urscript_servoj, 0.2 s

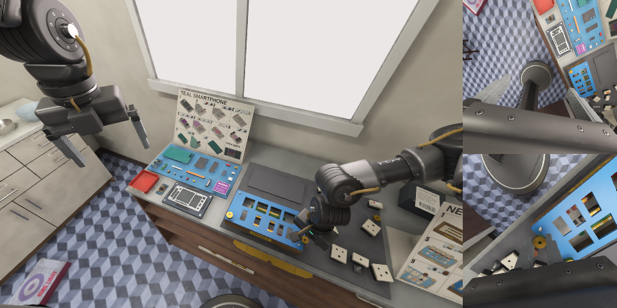R joints 85 32 -121 126 -64 -23 -133, 362 -227 891, 0 0 -100, 73 68 0, 24. L joints 145 39 -115 131 -71 39 -152, 381 260 1266, 0 0 -100, 48 -88 0, 110. Torso joints 838. Base. Camera 131 6 1535, 69 4 -72, 6 -100 0
servoj([1.4773, 0.5534, -2.1135, 2.1956, -1.1159, -0.4011, -2.3247]) # right
rq_move(200) # right
servoj([2.5393, 0.6829, -2.0075, 2.2897, -1.2459, 0.6881, -2.6584]) # left
rq_move(0) # left
set_torso([0.838])
set_base([0.000, 0.000, 0.0000])

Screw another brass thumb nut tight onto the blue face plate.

servoj([1.4758, 0.5305, -2.1091, 2.1889, -1.1200, -0.3969, -2.3760]) # right
rq_move(219) # right
set_base([0.000, 0.000, 0.0001])
